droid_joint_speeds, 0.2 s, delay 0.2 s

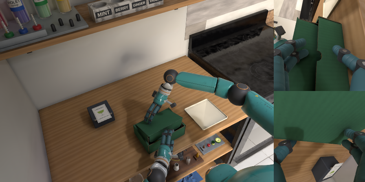R joints 92 32 -65 53 109 -75 -84, 596 2 969, -4 51 -86, -50 73 46, 91, tips 0 -54 146, 12 55 146, -12 53 147. L joints 33 43 -43 127 15 -31 45, 448 -9 956, 62 -76 -20, -31 0 -95, 48, tips 0 34 146, 12 -33 146, -12 -29 146. Torso joints 474. Base. Camera -3 349 1799, 66 -31 -68, -49 -87 -8

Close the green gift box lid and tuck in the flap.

[0.26, -0.22, -0.37, -0.21, -0.06, -0.14, 0.03, 0.30, 0.000, 0.000, 0.000, 0.000, 0.000, 0.000, 0.000, 0.000, 0.000, 0.02, 0.07, 0.07, 0.27, 0.05, -0.22, 0.05, 0.60, 0.000, 0.000, 0.000, 0.000, 0.000, 0.000, 0.000, 0.000, 0.000, 0.000, 0.000, 0.000, 0.00]
